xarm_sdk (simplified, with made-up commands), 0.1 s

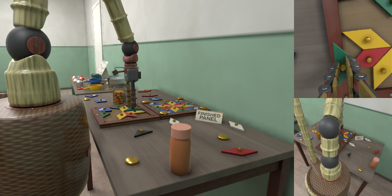R 359 312 97, 2 -1 -100, -26 97 -1, 12. Base. Camera 373 -723 371, 6 97 -23, 100 -6 0
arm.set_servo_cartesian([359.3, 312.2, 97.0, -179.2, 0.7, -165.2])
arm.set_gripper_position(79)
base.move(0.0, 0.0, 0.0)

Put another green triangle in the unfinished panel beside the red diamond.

arm.set_servo_cartesian([338.9, 323.3, 71.3, -179.7, 0.4, -165.2])
arm.set_gripper_position(0)
base.move(0.1, -0.1, 0.0)
